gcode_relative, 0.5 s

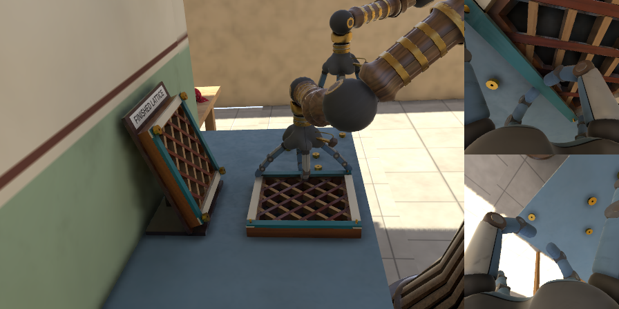R 388 -398 169, 0 0 -100, 100 -3 0, 32, tips 0 -26 162, 146 0 158, 0 26 163, -146 0 158. L 533 -58 34, 3 1 -100, -14 99 0, 19, tips 0 19 162, 146 0 157, 0 -20 162, -143 0 159. Base. Camera 527 1216 713, 16 -89 -42, -99 -14 -9

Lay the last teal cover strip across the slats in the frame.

T1 G91 G1 X0.0 Y0.0 Z0.0 A0.0 B0.0 C0.0 S32.6
T2 G91 G1 X-1.0 Y0.4 Z-3.5 A0.0 B0.0 C0.0 S4.1
T2 M100 (index) 0.9 -0.6 -0.9
T2 M100 (middle) -0.1 -1.2 1.0
